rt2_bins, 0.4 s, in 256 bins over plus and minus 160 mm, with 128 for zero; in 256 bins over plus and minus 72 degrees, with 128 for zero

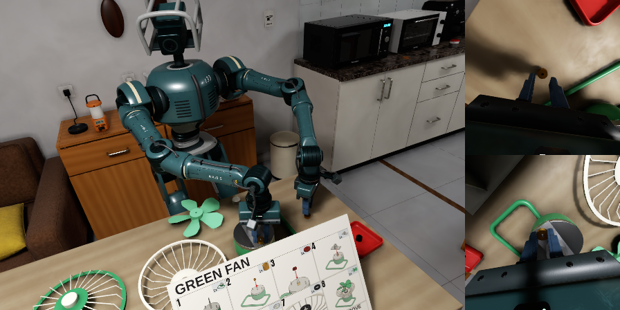R 619 -113 93, 0 0 -100, -62 -78 0, 20. L 585 124 46, 0 0 -100, 42 -91 0, 29. Base. Camera 1110 -497 759, -72 46 -52, 58 81 -9

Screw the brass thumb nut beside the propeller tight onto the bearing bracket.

0 128 127 128 128 128 44 254 128 128 128 128 128 128 189 128 128 128
